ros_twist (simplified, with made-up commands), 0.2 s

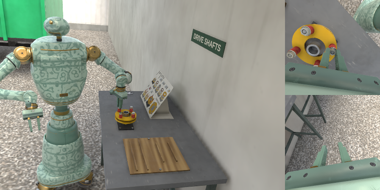R 456 -219 76, 71 4 -70, 5 -100 0, 33. L 409 337 133, 0 0 -100, -98 -21 0, 16. Base. Camera 1786 -248 890, -80 44 -40, 44 89 10

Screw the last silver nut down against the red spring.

right_twist: {linear: {x: 0.000, y: 0.000, z: 0.000}, angular: {x: 0.00, y: 0.00, z: 0.00}}
right_gripper: {position: 0.033}
left_twist: {linear: {x: 0.000, y: 0.000, z: 0.000}, angular: {x: 0.00, y: 0.00, z: -0.02}}
left_gripper: {position: 0.013}
cmd_vel: {linear: {x: 0.000, y: 0.000}, angular: {z: 0.00}}
